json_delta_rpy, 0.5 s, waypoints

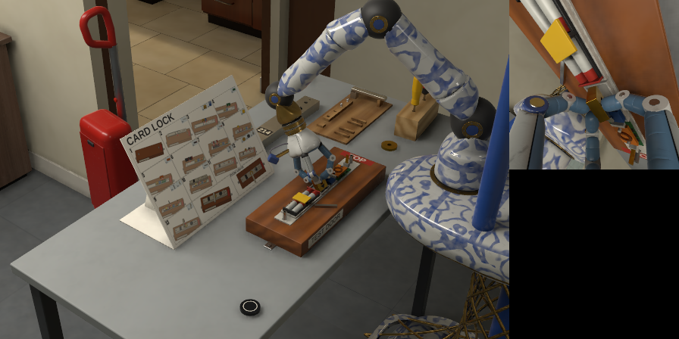R 361 189 73, -55 -1 -84, 43 -86 -27, 13, tips 0 -14 131, 16 9 132, -10 3 131. Base. Camera -428 1508 1151, 50 -66 -56, -79 -61 0

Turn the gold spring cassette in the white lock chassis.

{"arm": {"position": {"x": -2.6, "y": 0.0, "z": 0.1}, "rotation": {"roll": 0.2, "pitch": 3.1, "yaw": 0.5}, "grip": 0.00, "thumb": {"thumb_x": 0.0, "thumb_y": 1.9, "thumb_z": -1.3}, "index": {"index_x": -9.0, "index_y": -7.0, "index_z": -6.0}, "middle": {"middle_x": 6.0, "middle_y": 4.0, "middle_z": -2.0}}, "base": {"forward": 0.0, "left": -0.4, "turn_left": 0.0}}
